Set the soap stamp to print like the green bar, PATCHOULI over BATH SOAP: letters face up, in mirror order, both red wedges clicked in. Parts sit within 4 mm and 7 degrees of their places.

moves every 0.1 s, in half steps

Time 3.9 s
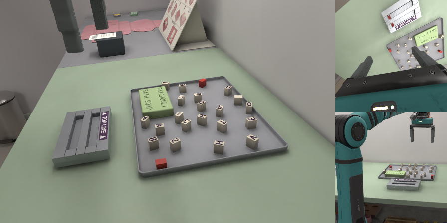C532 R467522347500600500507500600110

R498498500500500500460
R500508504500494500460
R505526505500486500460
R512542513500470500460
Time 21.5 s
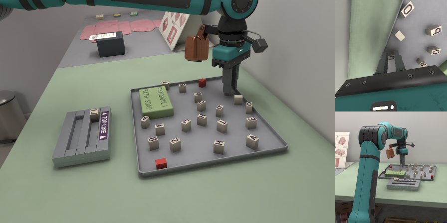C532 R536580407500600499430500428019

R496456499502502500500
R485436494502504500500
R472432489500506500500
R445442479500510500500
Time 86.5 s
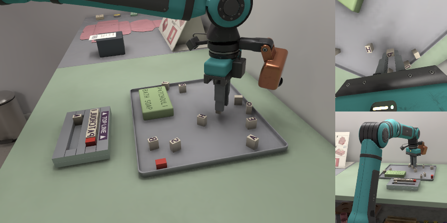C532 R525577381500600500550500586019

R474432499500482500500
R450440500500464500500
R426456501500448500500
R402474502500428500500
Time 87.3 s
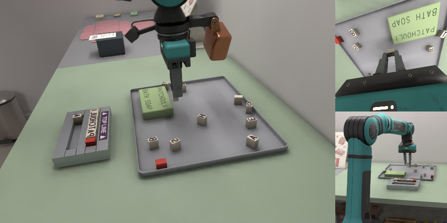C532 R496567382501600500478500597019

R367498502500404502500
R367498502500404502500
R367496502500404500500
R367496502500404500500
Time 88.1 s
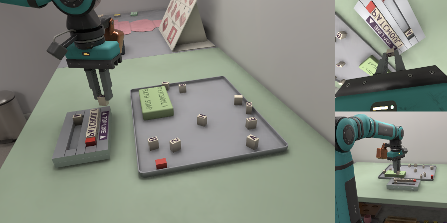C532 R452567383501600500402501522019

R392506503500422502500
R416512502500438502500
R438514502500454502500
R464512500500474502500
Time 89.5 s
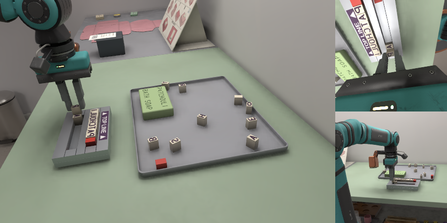C532 R437573382500600500401500483019

R500516500
R498516500
R498516498
R498514498
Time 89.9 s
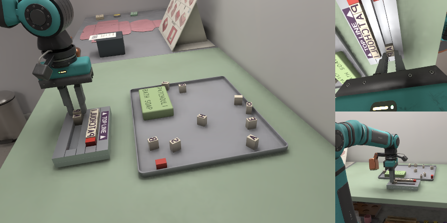C532 R437576382500600500401500483019

hold
R498502500500500500510
R498498500500500500507
R498498500
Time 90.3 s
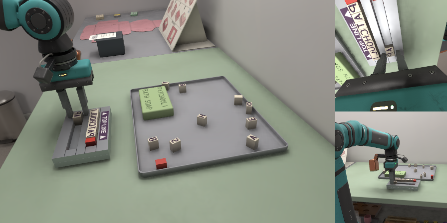C532 R437577382500600500401500483026

hold
R498490500
R498474500
R504460500500496500500
R518458500500494500500
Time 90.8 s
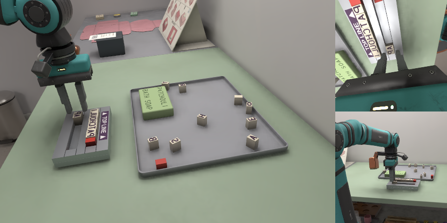C532 R437573382500600500402500482026

R542466499500486500500
R570474499500478500500
R601484500500468500500
R627490500500460500500
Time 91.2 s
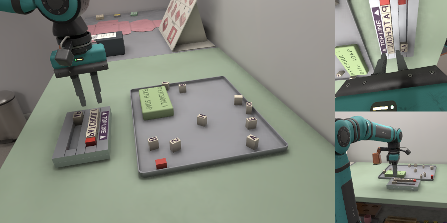C532 R450569382500600500405500469026

R645496500500454500500
R653498501500452500500
R655498501500452500500
R655498501500452498500
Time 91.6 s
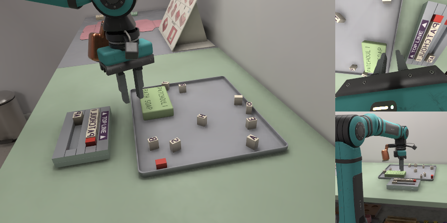C532 R476569382499600500417499444026

R655498499500452498500
R655500499500452498500
R655498499500452498500
R655500499500450498500
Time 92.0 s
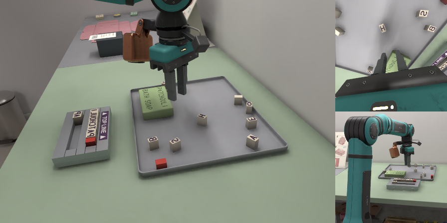C532 R502569382499600500436500423026

R655498499500450498500
R653500499500452498500
R647504500500454498500
R635512501500458498500
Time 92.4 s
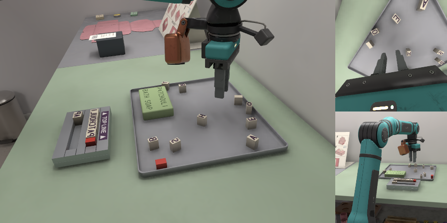C532 R528570382499600500460500408026

R613520500500464498500
R587528499500472498500
R556526499500482498500
hold
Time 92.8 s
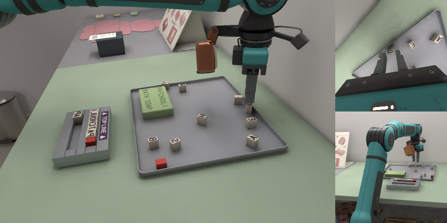C532 R542574383500600500475500403026

hold
R500498500
R498498500500500500500
hold
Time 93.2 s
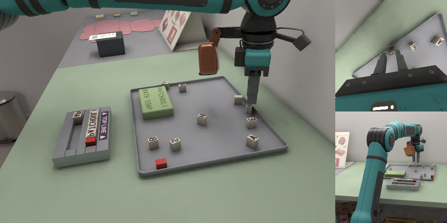C532 R543575383500600500475500403026

hold
R500506500
R500516500
R500528500500498500500
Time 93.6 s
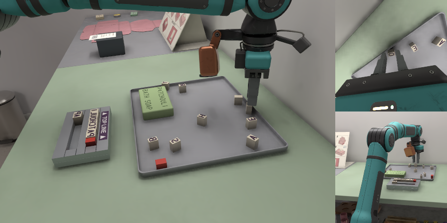C532 R543576383500600500475500403026

R500532500
R500524500
R498510500500500500474
hold
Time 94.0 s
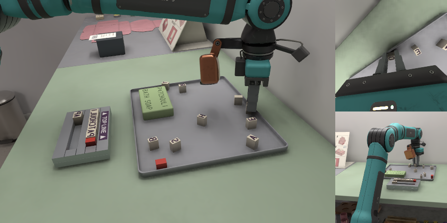C532 R543580383500600500476500403019

hold
hold
R500494498
R500476498
R496456499
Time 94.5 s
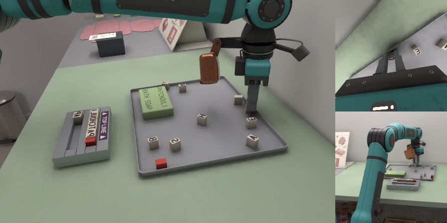C532 R544580383500600500476500403019

R486438500500504500500
R469432498500510500500
R441442495500518500500
R412454491500528500500
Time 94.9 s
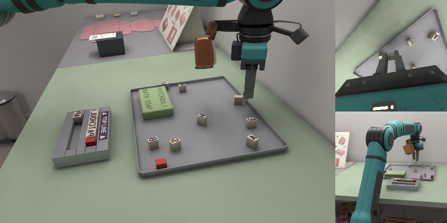C532 R540570382500600500472500404019

R382474489500536500500
R361484487500544500500
R347494487500546500500
R343496485500548500500
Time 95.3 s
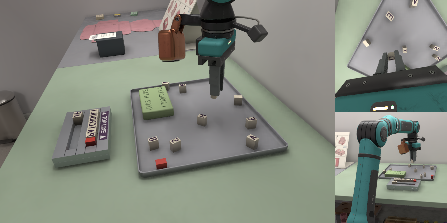C532 R519567380500600500450500413019

R343498485500548500500
R345498485500550502500
R343498485500550502500
R343496485500548502500
